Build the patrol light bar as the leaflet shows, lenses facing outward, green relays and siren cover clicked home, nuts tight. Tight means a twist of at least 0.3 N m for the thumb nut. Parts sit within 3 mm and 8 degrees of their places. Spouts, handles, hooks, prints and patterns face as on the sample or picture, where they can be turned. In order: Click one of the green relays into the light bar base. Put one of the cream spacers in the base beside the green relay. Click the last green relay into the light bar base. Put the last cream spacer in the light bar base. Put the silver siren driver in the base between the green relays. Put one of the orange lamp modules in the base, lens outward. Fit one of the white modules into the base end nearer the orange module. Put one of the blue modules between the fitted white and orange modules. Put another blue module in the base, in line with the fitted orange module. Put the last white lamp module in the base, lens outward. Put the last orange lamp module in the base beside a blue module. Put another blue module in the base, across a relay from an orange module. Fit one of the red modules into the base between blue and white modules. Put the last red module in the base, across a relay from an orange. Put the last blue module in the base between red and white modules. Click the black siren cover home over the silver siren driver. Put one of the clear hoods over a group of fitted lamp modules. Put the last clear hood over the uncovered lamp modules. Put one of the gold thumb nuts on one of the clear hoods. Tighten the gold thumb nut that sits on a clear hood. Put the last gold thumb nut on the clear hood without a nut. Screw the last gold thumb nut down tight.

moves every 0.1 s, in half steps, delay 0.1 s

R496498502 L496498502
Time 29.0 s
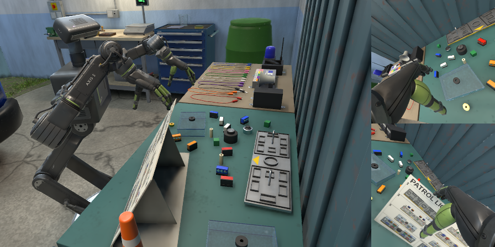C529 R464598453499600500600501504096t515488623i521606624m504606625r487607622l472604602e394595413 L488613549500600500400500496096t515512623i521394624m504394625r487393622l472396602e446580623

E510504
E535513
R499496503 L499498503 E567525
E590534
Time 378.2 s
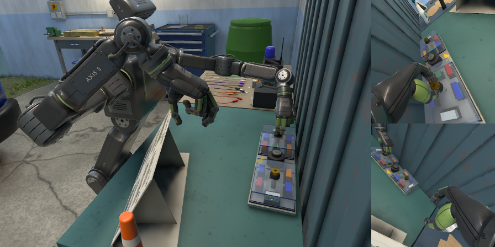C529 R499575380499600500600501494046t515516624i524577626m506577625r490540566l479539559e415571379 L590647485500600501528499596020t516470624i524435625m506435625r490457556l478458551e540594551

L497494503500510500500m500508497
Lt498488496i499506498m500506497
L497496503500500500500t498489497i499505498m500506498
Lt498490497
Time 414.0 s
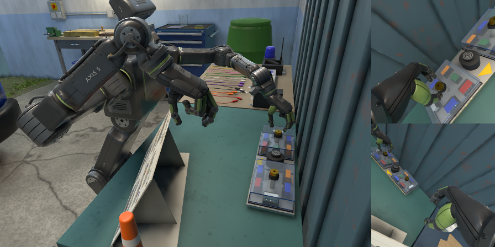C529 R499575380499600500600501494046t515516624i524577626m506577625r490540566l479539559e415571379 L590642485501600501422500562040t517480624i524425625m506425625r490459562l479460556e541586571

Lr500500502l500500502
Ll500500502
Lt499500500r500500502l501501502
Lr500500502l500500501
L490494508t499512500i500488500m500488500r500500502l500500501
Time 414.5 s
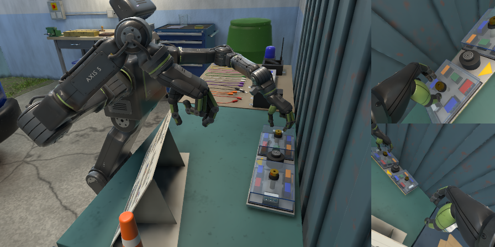C529 R499575380499600500600501494046t515516624i524577626m506577625r490540566l479539559e415571379 L590642485501600501422500562041t515481624i524425625m507425625r490459565l479461559e541586571

L476488516t500515500i500486500m500485500
L455478530
L433470539
L419464548
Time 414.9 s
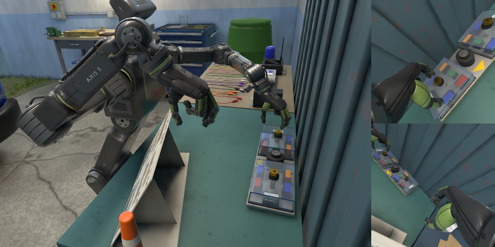C529 R499575380499600500600501494046t515516624i524577626m506577625r490540566l479539559e415571379 L581638490501600501422500562069t515495624i524411625m507411625r490459566l478461560e539585580

L414462552
L412462552
L412464552
L417464549499500503500e477480550
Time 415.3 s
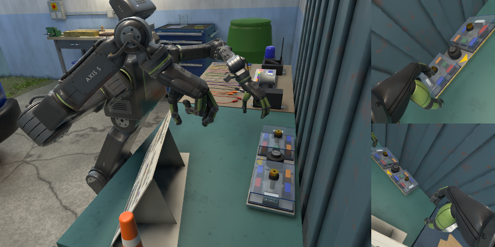C529 R499575380499600500600501494046t515516624i524577626m506577625r490540566l479539559e415571379 L562630501501600500422501562070t515496624i524411625m507410625r490459566l478461560e535582594

L428468543e477478544
L442476534
L459484524
L477490514
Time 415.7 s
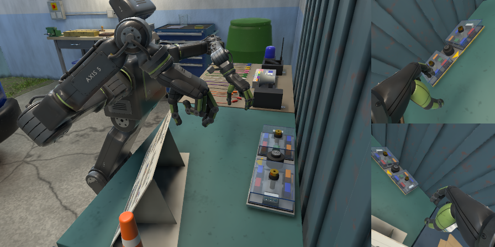C529 R499575380499600500600501494046t515516624i524577626m506577625r490540566l479539559e415571379 L549625508500600499421501562070t515496624i524411625m507410625r490459566l478461560e530579602

L490496508
hold
hold
hold
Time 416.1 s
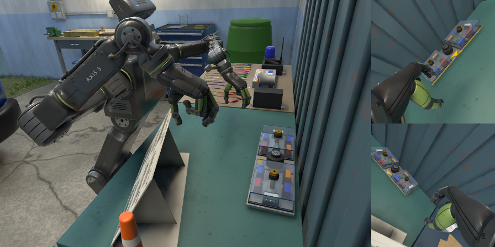C529 R499575380499600500600501494046t515516624i524577626m506577625r490540566l479539559e415571379 L548624509500600500421500562070t515496624i524411625m507410625r490459566l478461560e530578603

hold
hold
hold
hold
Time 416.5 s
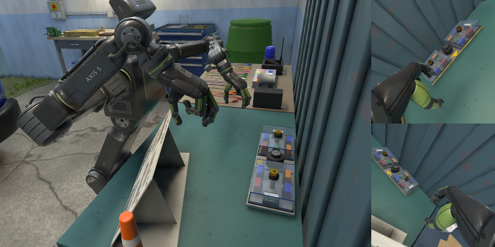C529 R499575380499600500600501494046t515516624i524577626m506577625r490540566l479539559e415571379 L548624509500600500421500562070t515496624i524411625m507410625r490459566l478461560e530578602

hold
hold
hold
hold
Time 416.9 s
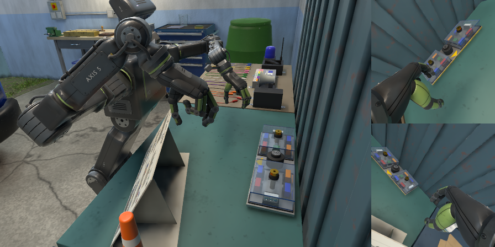C529 R499575380499600500600501494046t515516624i524577626m506577625r490540566l479539559e415571379 L548624509500600500421500562070t515496624i524411625m507410625r490459566l478461560e530578602

done
